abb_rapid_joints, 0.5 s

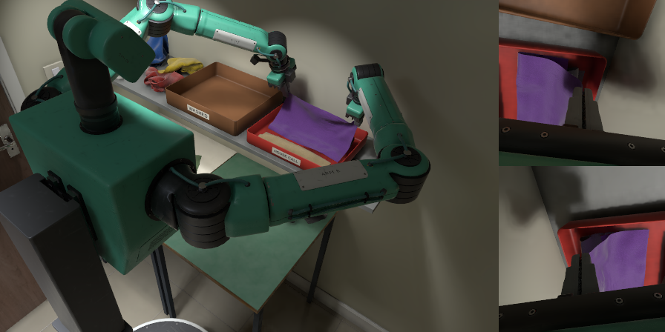R joints 94 42 -89 79 -99 74 -50, 770 -279 1282, 37 7 -92, -93 3 -37, 2. L joints 113 5 -125 66 -71 56 -34, 777 3 1279, 37 -6 -93, 93 3 37, 2. Torso joints 873. Base. Camera -263 -590 1960, 61 44 -66, 60 -80 3
T_ROB_R: MoveAbsJ [93.8,41.7,-89.3,79.4,-98.7,73.8,-50.0], vmax, fine, tool0;
T_ROB_R: g_MoveTo 1.5;
T_ROB_L: MoveAbsJ [112.9,5.4,-125.3,66.4,-70.6,55.6,-33.6], vmax, fine, tool0;
T_ROB_L: g_MoveTo 1.8;
Set_torso [872.5];
Set_base [0.0,0.0,0.0];

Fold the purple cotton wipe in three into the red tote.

T_ROB_R: MoveAbsJ [92.4,41.6,-89.6,79.2,-100.2,71.6,-49.7], vmax, fine, tool0;
T_ROB_R: g_MoveTo 0.0;
T_ROB_L: MoveAbsJ [112.0,5.0,-126.5,66.8,-72.8,53.1,-32.0], vmax, fine, tool0;
T_ROB_L: g_MoveTo 0.0;
Set_base [-0.1,0.0,0.0];
